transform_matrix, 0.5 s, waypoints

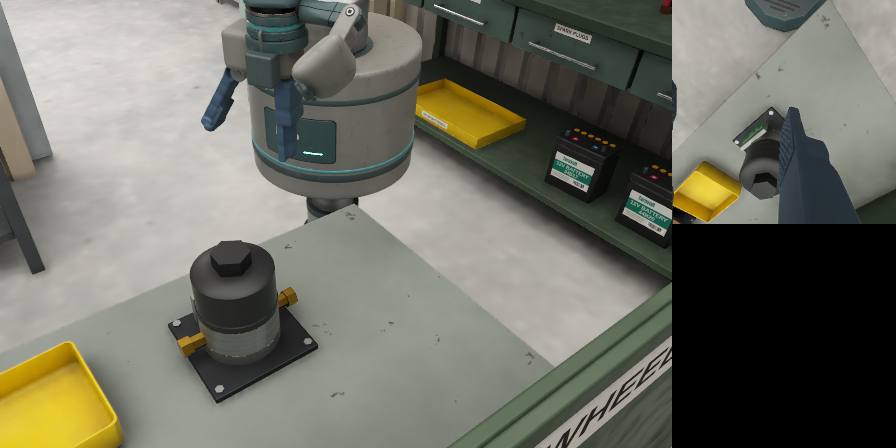R 447 121 194, 0 0 -100, 0 100 0, 90. Base. Camera 995 423 567, -72 -30 -62, -39 92 1
matrix: -1.000 0.000 -0.002 0.447 0.000 1.000 0.000 0.121 0.002 0.000 -1.000 0.194; gripper: 0.090
base: 0.000 0.000 0.000

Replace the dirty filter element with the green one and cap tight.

matrix: -1.000 0.000 -0.002 0.446 0.000 1.000 0.000 0.122 0.002 0.000 -1.000 0.194
base: 0.009 -0.030 0.030
